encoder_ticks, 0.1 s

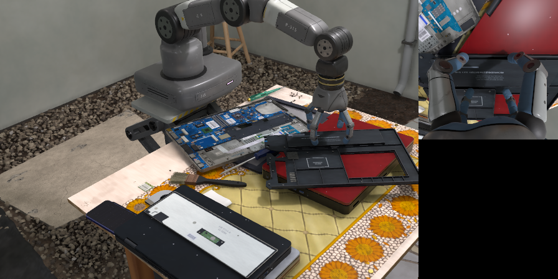R joints 0 64 42 0 74 1, 552 2 780, 0 0 -100, 100 -2 0, 89, tips 0 -51 123, 51 0 123, 0 51 123, -50 0 123. Torso joints 92. Camera 1120 -898 1410, -64 57 -52, 70 71 -7
2046,2774,2530,2046,2886,2062,89,0,-51,123,51,0,123,0,51,123,-50,0,123,92

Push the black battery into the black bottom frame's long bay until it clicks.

2047,2776,2537,2046,2877,2061,89,0,-51,123,51,0,123,0,51,123,-50,0,123,92
